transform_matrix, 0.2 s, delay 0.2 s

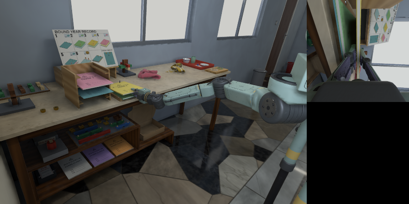R 1013 -257 45, 94 -34 -6, 6 -2 100, 7. Base. Camera 356 731 521, 41 -81 -42, -88 -48 6
matrix: 0.340 0.056 0.939 1.013 0.941 -0.021 -0.339 -0.257 0.001 0.998 -0.060 0.045; gripper: 0.007
base: 0.000 0.000 0.000

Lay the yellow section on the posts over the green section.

matrix: 0.340 0.085 0.937 1.013 0.940 -0.033 -0.338 -0.258 0.003 0.996 -0.091 0.047; gripper: 0.024
